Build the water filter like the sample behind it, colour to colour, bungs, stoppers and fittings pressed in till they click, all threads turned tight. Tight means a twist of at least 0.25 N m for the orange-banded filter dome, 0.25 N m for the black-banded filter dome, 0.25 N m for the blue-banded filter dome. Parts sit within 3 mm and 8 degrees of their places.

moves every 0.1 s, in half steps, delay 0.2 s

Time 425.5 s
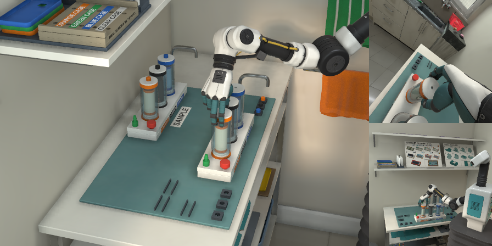C531 R529727631501600500449501414050t515513624i524579625m506578625r490543556l478542551e616701666

R503498499500624500500
R503498499502624501500
R503498499502622501500
R503498497502624501500
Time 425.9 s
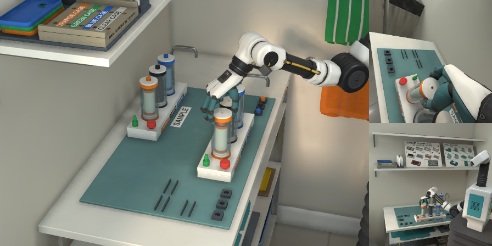C531 R529727631501600499402501480050t514514624i524579625m506578625r490543556l478542551e625705652

R503498497502622501500
R503498497502618501500
R503498497500616500500
R503498499501600498500
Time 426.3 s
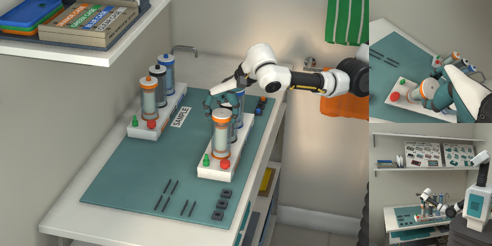C531 R529727631500600499419501558050t514514624i524579625m506579626r490543556l478542551e622697639

R503498497501580498500
R503498497500568500500
R503498497500558500500
R503496497500536500500
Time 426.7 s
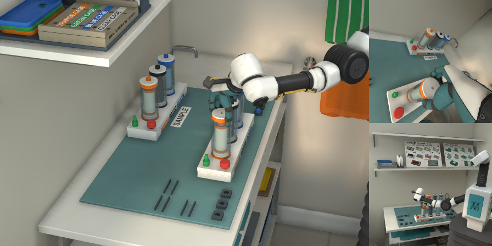C531 R529728631500600499464501593050t513514624i524579625m505579626r490543556l478542551e613685635

hold
Rt505528494i498485498m501485496
hold
R503496499
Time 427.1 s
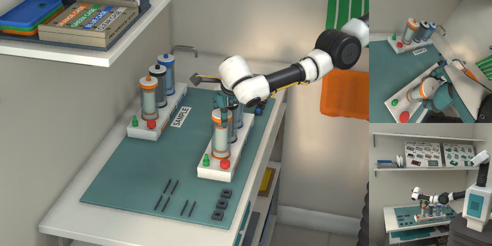C531 R529727631500600500491500600050t514514624i524579626m506579626r490543556l478542551e607675633

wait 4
R501496498500498500500t503515498i499492499m500492498
R502498496500496500500t500501500i500500501m500499500
R502498496500494500500t500498500i500502500m500502500
R503498497500486500500t500496500i500504500m500504500
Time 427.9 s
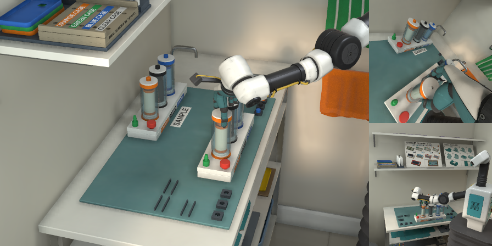C531 R529727631500600500489500599052t514513624i524580626m506580626r490543556l478542551e607675633

R503498499500464500500t500494500i500505499m500505500r500499502l500499501
R503498499500440500500t501496500r500497503l501497503
R504496500500420500500t501498500i499501500r500499505l500499504
R504496500500406500500t501501500m500500499r500499503l501498504
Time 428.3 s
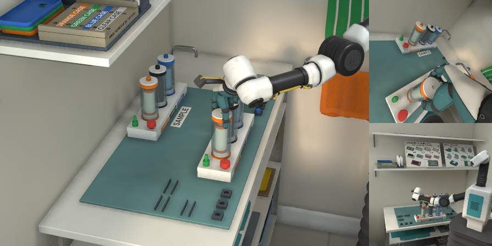C531 R528728631500600500467501595062t514508624i524585625m506585626r490542557l478541552e613684635

R504496500502398501500r500501505l501499506
R504496502502390501500i500499500m500499500r500499505
R502496501502390501500r500499505
R502496501499388502500
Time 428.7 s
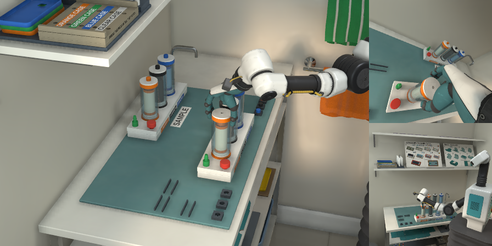C531 R529728631501600500415501553061t515509624i523585626m506585625r490541563l479539558e624700641

R503496499499388502500
R503494499500390500500
R503494499500390500500
R503496499500388500500
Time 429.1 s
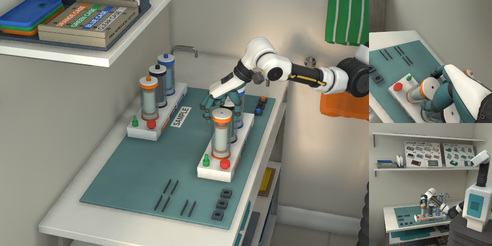C531 R529728631500600500402500479060t515509624i524584626m506585626r490540566l479539559e625706654

R503496499500386500500
R503496499501386498500
R503496499499390497500
R503496499499394497500
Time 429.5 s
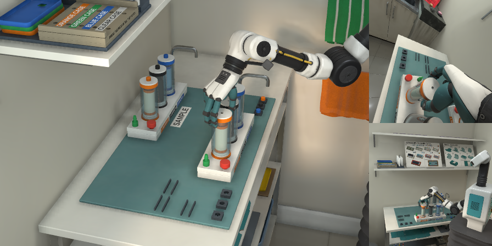C531 R529728631500600501444501417060t515509624i524584626m506585626r490540566l479539559e615700666

R503494499498408499500
R503494499498430499500
R504494500500450500500
R504494500500458500500
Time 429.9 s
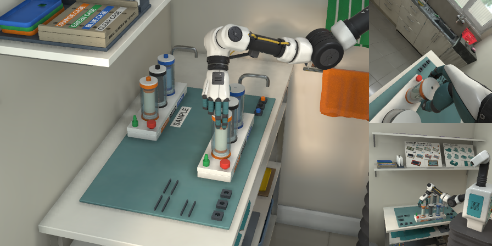C531 R529728631500600500504500400060t515509624i524584626m506585626r490540566l479539559e603686665

R503496499500460500500
R503496499500464500500
R504496500500476500500
R504494500
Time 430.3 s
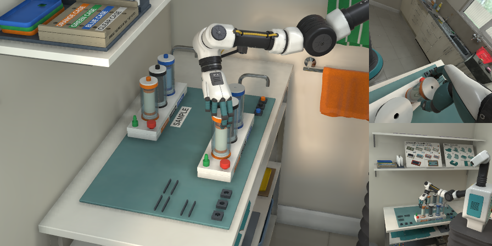C531 R528728631500600500531500405060t515509624i524584626m506585626r490540566l479539559e596673660

hold
hold
hold
hold
